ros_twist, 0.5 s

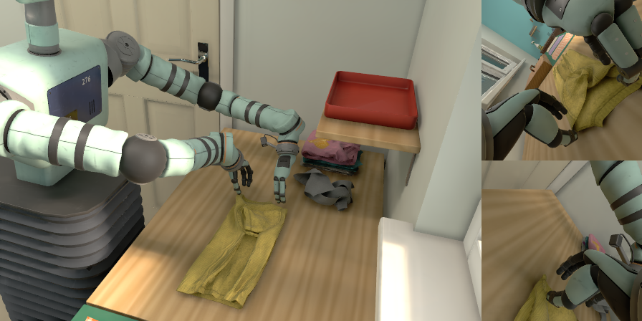R 455 198 53, 17 -2 -99, 15 99 1, 31, tips 12 18 104, 18 61 105, 3 61 105. L 573 197 52, 14 -9 -99, -6 99 -9, 31, tips 13 -17 105, 18 -61 106, 3 -61 106. Base. Camera 726 -720 723, -25 82 -52, 95 30 2

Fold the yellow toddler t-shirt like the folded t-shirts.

right_twist: {linear: {x: -0.002, y: 0.019, z: -0.006}, angular: {x: -0.02, y: 0.01, z: 0.08}}
right_gripper: {position: 0.031}
right_thumb: {thumb_x: 0.000, thumb_y: 0.000, thumb_z: 0.000}
right_index: {index_x: 0.000, index_y: 0.000, index_z: 0.000}
right_middle: {middle_x: 0.000, middle_y: 0.000, middle_z: 0.000}
left_twist: {linear: {x: 0.004, y: 0.002, z: -0.008}, angular: {x: 0.00, y: -0.01, z: -0.07}}
left_gripper: {position: 0.032}
left_thumb: {thumb_x: 0.000, thumb_y: 0.000, thumb_z: 0.000}
left_index: {index_x: 0.000, index_y: 0.000, index_z: 0.000}
left_middle: {middle_x: 0.000, middle_y: 0.000, middle_z: 0.000}
cmd_vel: {linear: {x: 0.000, y: 0.000}, angular: {z: 0.000}}
